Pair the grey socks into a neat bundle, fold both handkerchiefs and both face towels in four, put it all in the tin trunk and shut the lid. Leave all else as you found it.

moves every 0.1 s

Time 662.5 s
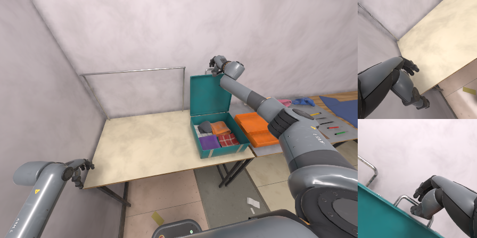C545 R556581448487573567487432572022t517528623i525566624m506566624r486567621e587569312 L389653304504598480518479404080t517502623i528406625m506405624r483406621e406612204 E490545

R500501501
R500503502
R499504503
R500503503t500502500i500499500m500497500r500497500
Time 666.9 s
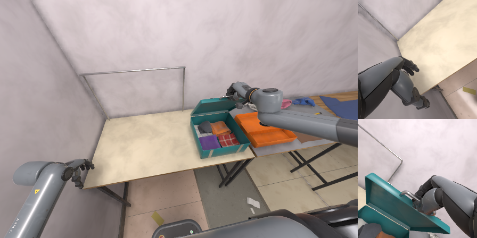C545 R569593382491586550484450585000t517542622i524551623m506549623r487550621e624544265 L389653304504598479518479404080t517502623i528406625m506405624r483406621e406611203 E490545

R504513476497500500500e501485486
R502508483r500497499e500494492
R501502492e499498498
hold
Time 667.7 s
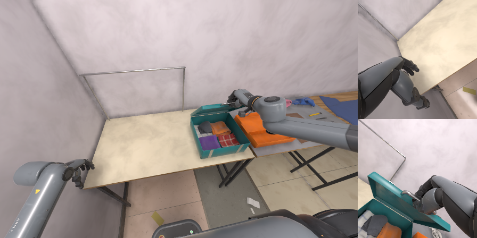C545 R570599374491588547484453587000t517542622i524551623m506549624r487550621e625541260 L389653304504598479518479404080t517502623i528406625m506405624r483406621e406611203 E490545

R504517476497500499500
R504519476497501500500
R504519478497501500500
R504521478497500499500
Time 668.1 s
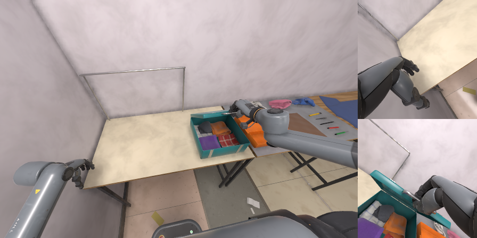C545 R572608365492590543484457589000t517542622i524552623m506549624r487550621e627547253 L389653304504598480518479404080t517502623i528406625m506405624r483406621e406612203 E490545

R504522479497500499500
R503523480e502509488
R503523481498500500500e501509489
R503524482497500499500e500512490
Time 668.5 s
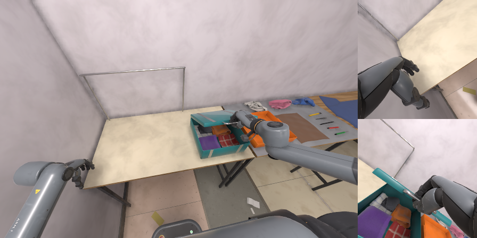C545 R573618357493592540483460590000t517542622i524552623m506549624r487550621e628552247 L389653304504598480518479404080t517502623i528406625m506405624r483406621e406611203 E490545

R503524484497500499500e501513492
R503525485497500500500
R503526485497500500500
R502527486497500499500r500498499
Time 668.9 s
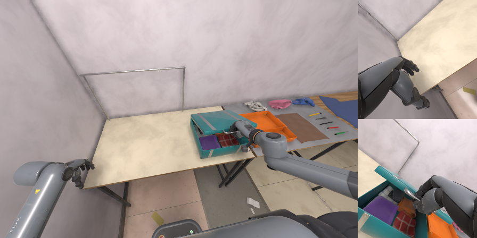C545 R574630351493593536483464592000t517543622i524552623m506549624r487550620e628559243 L389653304504598480518479404080t517502623i528406625m506405624r483406621e406612203 E490545

R502527488497500499500
R502527489497500500500
R502526491497501500500
R502525492497501499500
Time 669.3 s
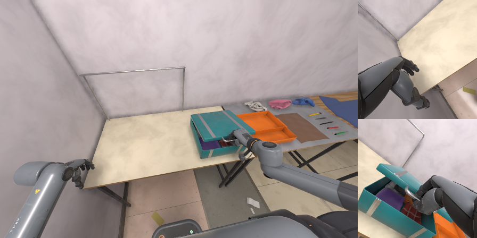C545 R575642346494595532483468593000t517543622i524552623m506549624r487549620e627566241 L389653304504598480518479404080t517502623i528406625m506405624r483406621e406612203 E490545

R501523494497500499500e498512500
R501520495e498510500
R501518496499500500500
R501516497498500500500
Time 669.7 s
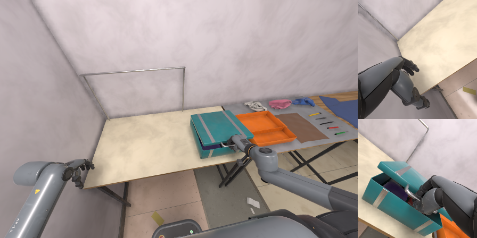C545 R576651344495596529483471594000t517543622i524552623m506549624r487549620e626572241 L389653304504598480518479404080t517502623i528406625m506405624r483406621e406612203 E490545

R500514498
R500513498499500500500
R500511499499500500500r500499500
R500510499
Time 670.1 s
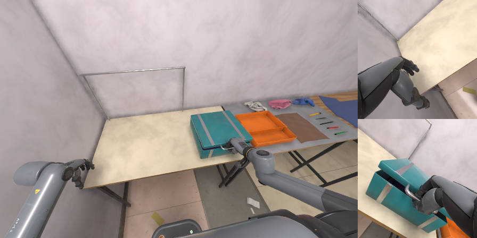C545 R576657344495596527482472594000t516543622i524552623m506549624r487549620e624576241 L389653304504598480518479404080t517502623i528406625m506405624r483406621e406612204 E490545

R500509499499500499500
R500508499
R500507500499500500500
R500507500r500499499
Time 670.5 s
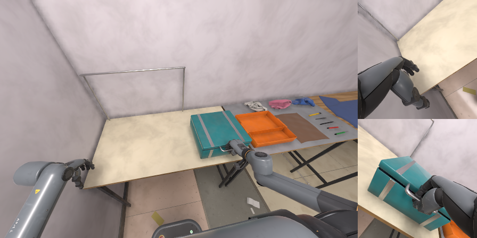C545 R576660343495596526482473595000t516543622i524552623m506549624r487549620e624579241 L389653304504598480518479404080t517502623i528406625m506405624r483406621e406612203 E490545

R500504500499500500500
hold
hold
R500501500
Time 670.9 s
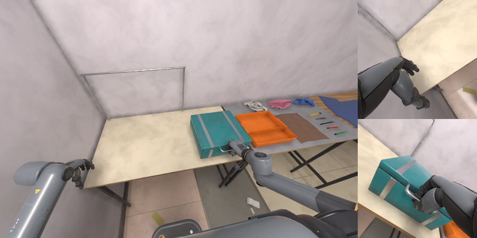C545 R576662343495597526482474595000t516543622i524552623m506549624r487549620e623580241 L389653304504598480518479404080t517502623i528406625m506405624r483406621e406612204 E490545

R500502500
R500502501
R500502501
hold
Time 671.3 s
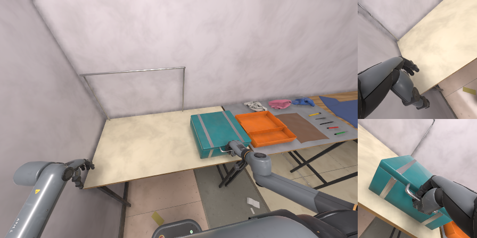C545 R576662343495597526482474595000t516543622i524552623m506549623r487549620e623581241 L389653304504598480518479404080t517502623i528406625m506405624r483406621e406612204 E490545

hold
Rr500499500
R500500500t502511496i500496498m500500499r500502500
Rt501499500i500503501m500507501r499507501
R500499500t500494501i500505501m500508501r499507501
Rt500488501i501510501m500511501r499508500
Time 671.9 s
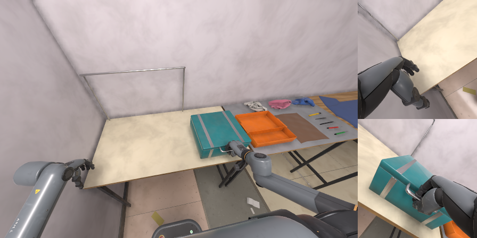C545 R576662343495597526482474595000t517541622i524555624m506551623r487554621e623581241 L389653304504598480518479404080t517502623i528406625m506405624r483406621e406612204 E490545

R500499501t500494501i500504501m500510502r500504500
R500499501t500492501i501506501m500517503r499508500
Rt500493500i501506500m500519502r499508501
R500499502t500494500m500519502
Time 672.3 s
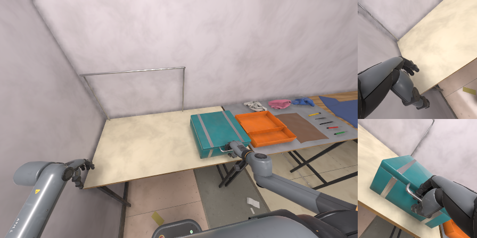C545 R576662342495597526482474595014t517530624i525563625m506559622r486563621e623581240 L389653305504598480518479404080t517502623i528406625m506405624r483406621e406612204 E490545

Rm500518502
Rm500515503r500501500
Rm500513503
hold
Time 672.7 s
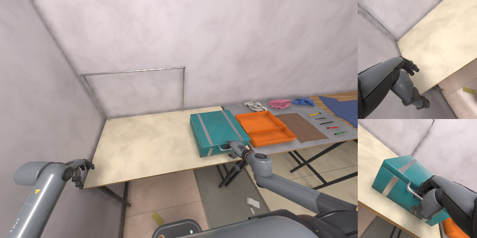C545 R576662342495597526482474595024t517527623i525567625m506569624r486568621e623580240 L389653305504598480518479404080t517502623i528406625m506405624r483406621e406612204 E490545

Ri500499500r500499499
Rm500509502
R499499503m500508502r500498499
Rm500507502
Ri500498500
Rm500506502r500497499
Rm500506502
Rm500505501
Rm500505501
hold
R500497501m500505501
R500494499
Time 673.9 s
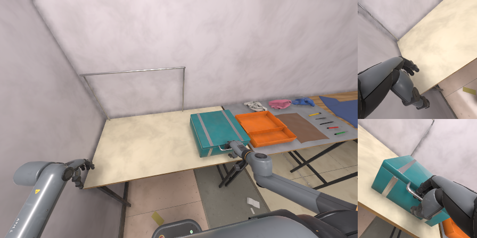C545 R576662342495597526483474595023t517527623i525566625m506568625r486567621e623580240 L389653304504598480518479404080t517502623i528406625m506405624r483406621e406612204 E490545

R500490499i500499499m500504501
R499486499
R500484499m500503501r500497500
R500484499m500502500e505483504
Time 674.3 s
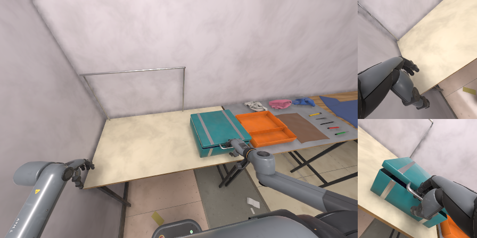C545 R576657342495597525482474595024t517527623i525566624m506570626r486567621e625575240 L389653304504598480518479404080t517502623i528406625m506405624r483406621e406611203 E490545

R501479500i500499500m500499500e506477505
R502472500t500497500i500502500m500502500r500499499e506471505
R502473501t500495500i500505500m500502499r500502499e505472505
R503480502t500498500i500502500m500499499r500500498e503480504
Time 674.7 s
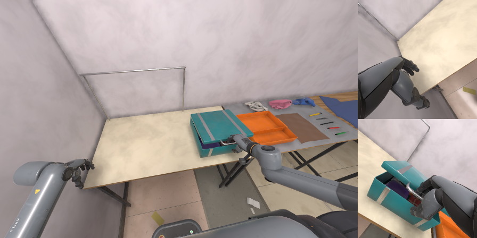C545 R577647343495597525482475595030t517525623i526570625m506571626r485570622e628564242 L389653304504598480518479404080t517502623i528406625m506405624r483406621e406611203 E490545

R504484503t500494500i501506499m500503499r500504498e502484502 L501499500
R504485503t500498500i500503499m500501499r500501498e501485503 L501499500
R502487504t500493500i501506500m500506500r499508501e501485504 L500500499
R502487506t500498500i500501501m500502500r500503501
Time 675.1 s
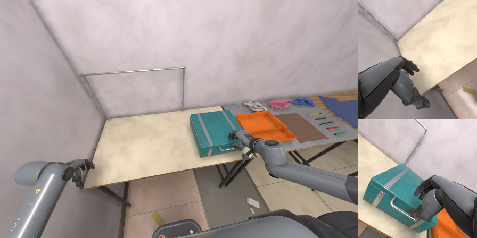C545 R578641345495597525482474595038t517520623i526575624m506574624r485574620e628558245 L389653304504598480518479404080t517502623i528406625m506405624r483406621e406612204 E490545

R503487506t500493500i500505501m500507500r499507501
R503486505t500498500i500501500m500501500r500501500
R503487504t500494500i501506500m500506500r499506500
R503487504t500499500i500501500m500501500r500501500
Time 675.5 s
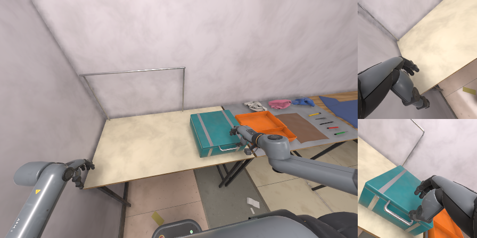C545 R579635347495597525482474595047t517515623i526579625m506578625r485579621e628552246 L389653304504598480518479404080t517502623i528406625m506405624r483406621e406612203 E490545

R503486505t500494500i501506500m500506500r499506500
R502486505t500499500i500501500m500501500r500501500
R502487505t500494500i501506500m500506500r499506500
R503487504t500490500i501510500m500510500r499510500
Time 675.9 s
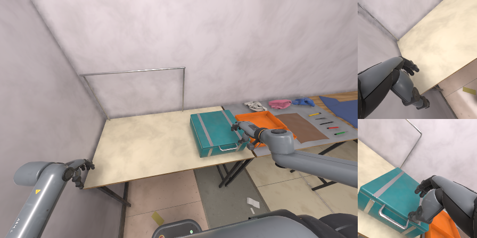C545 R580629349495597525482474595055t516511624i527583625m506583625r484583621e628547246 L389653304504598480518479404080t517502623i528406625m506405624r483406621e406612203 E490545

R502491503t500484500i501514500m500515500r499514500
R501496501t501485500i501513500m500517500r499516500
Rt501487499i501509500m500513500r499510500
Rr499507500
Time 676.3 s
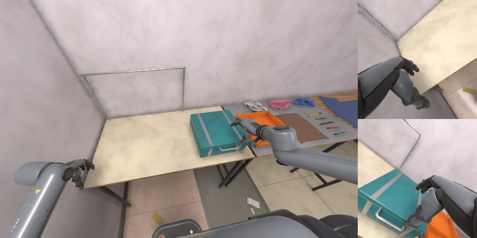C545 R581627350495597525482474595092t517492623i528600625m506602625r483601621e627545246 L389653304504598480518479404080t517502623i528406625m506405624r483406621e406612203 E490545

Ri500504499r500504500
hold
hold
hold
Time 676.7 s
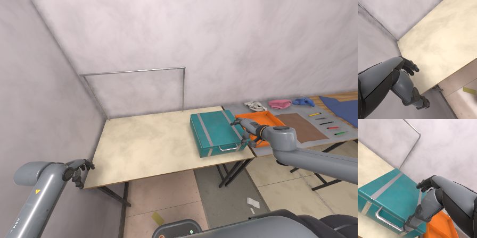C545 R581627350495597525482474595096t517490623i529604624m506605625r482605621e627545246 L389653304504598480518479404080t517502623i528406625m506405624r483406621e406612203 E490545

hold
hold
hold
hold
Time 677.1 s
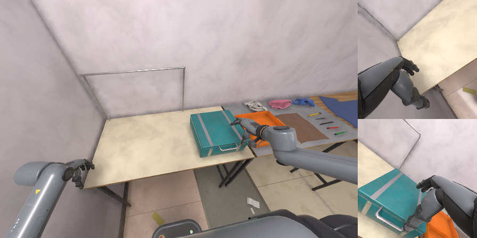C545 R581627350495597525482474595096t517490623i529604624m506605625r482605621e627545246 L389653304504598480518479404080t517502623i528406625m506405624r483406621e406612203 E490545

hold
hold
hold
hold
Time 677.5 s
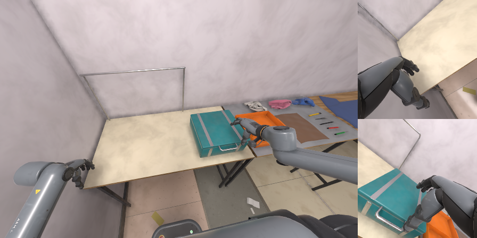C545 R581627350495597525482474595096t517490623i529604624m506605625r482605621e627545246 L389653304504598480518479404080t517502623i528406625m506405624r483406621e406612203 E490545

done
